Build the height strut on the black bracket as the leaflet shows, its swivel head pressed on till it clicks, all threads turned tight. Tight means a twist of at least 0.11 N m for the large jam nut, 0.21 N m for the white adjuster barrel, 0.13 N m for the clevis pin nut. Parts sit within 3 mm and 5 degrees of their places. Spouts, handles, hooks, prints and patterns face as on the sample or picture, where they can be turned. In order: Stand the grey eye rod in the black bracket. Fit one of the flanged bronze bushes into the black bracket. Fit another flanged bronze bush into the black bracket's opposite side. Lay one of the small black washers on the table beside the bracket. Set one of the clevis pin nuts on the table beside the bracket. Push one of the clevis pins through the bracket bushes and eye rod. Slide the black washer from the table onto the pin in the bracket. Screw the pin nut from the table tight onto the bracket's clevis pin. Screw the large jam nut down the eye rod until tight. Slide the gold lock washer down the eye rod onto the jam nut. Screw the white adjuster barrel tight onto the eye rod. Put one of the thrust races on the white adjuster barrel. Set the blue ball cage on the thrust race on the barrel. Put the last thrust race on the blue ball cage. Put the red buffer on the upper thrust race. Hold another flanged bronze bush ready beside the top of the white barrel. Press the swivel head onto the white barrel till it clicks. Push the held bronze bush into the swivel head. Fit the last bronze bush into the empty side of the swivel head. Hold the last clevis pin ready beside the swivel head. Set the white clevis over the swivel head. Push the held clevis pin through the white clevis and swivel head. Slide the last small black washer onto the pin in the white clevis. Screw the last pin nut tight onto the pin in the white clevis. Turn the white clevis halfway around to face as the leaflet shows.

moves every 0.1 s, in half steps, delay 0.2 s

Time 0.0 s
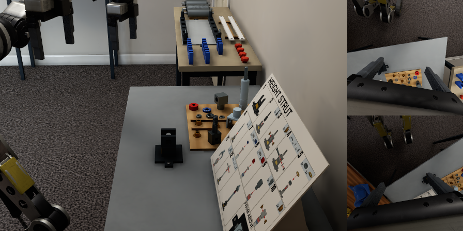C528 R431579488500600500536500593110e390536430 L463599564500600500536500593110e413552615

hold
R500494500 L500494500
R500482500e500482500 L500480500e500482500
R500468500e500464500 L500468500e500466500
R500466500e502462499 L500466500e501462502
R500474500e502474499 L500476500e501474502
Re500488500
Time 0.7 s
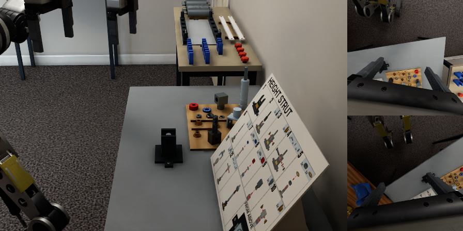C528 R431573488500600500536500593110e390532430 L463594564500600500536500593110e413548615

hold
hold
L500498500
hold
hold
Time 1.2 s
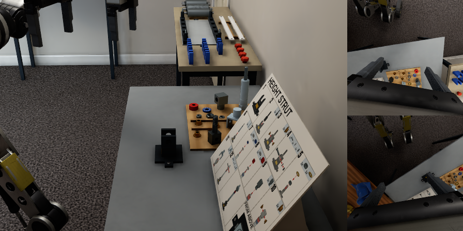C528 R431571488500600500536500593110e390528430 L463592564500600500536500593110e413545615

hold
L504502500497502499500
L511506500494502496500
L515508499491504493500e494506507
L518508497488506492500e490506508
L525510497487506488500e495512508
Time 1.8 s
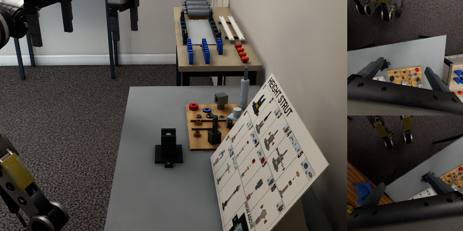C528 R431571488500600500536500593110e390528430 L465592564502600497537502593110e413546616

L531512497486508486500e491520516
L533514496483510483500e493524516
L538514494482510481500e491526516
L543514494481512477500e491528516
L547514493479514474500e491532516
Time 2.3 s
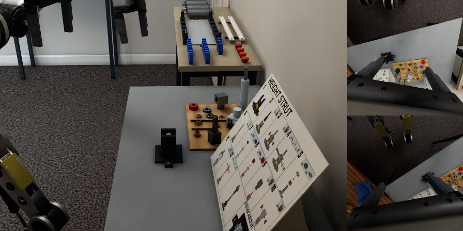C528 R431571488500600500536500593110e390528430 L472596563514597482545510589110e411550619

L550514489480516469500e495536515
L553512486481516467500e497540514
L556510483479518463500e497544514
L556508478480520460500e499550513
L556502474483520455500e502550510
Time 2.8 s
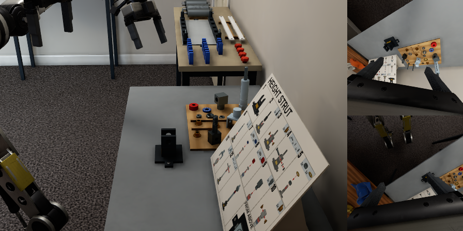C528 R431571488500600500536500593110e390528430 L486599560536585461561511579110e409559624

L557496470485520450500e506544504
L555488466486520447500e511542500
L552482463489518444500e511542500
L549476460491516439500
L542472458493516436500
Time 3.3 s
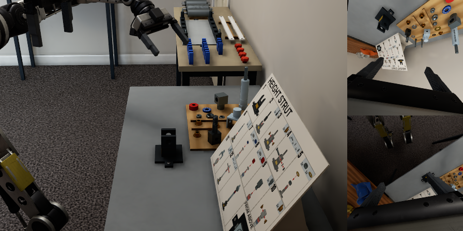C528 R431571488500600500536500593110e390529430 L502598552559555441576489565110e410572626

Re499500498 L537466456494512434500e518540491
L529460452496508429500e523532487
L517450450497506426500e526536484
L507450450498504428500e531538480
L501436452497500424500e533530474
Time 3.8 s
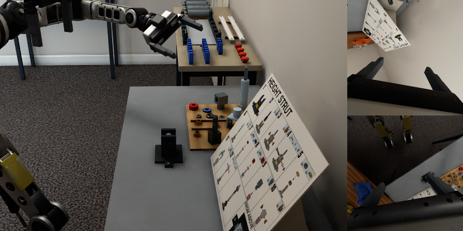C528 R431571488500600500536500593110e390528430 L512589539572509431562446557110e415584623

L494416462495498427500e535518474
L487406471496502435500e529502480
L474408471499508441500e529490480
L460416468500514444500e527486481
L449428462505520447500e525486482
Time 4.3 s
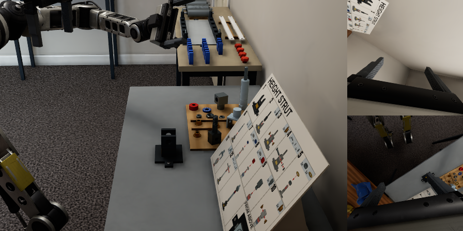C528 R431571488500600500536500593110e390528430 L510568528560462430516420557110e424591617

L439442457511524446500e523486482
L431458454517528449500e523480482
L428476453522530451500e523472482
L429492455527530453500e520474484
L430510458532530455500e518474485
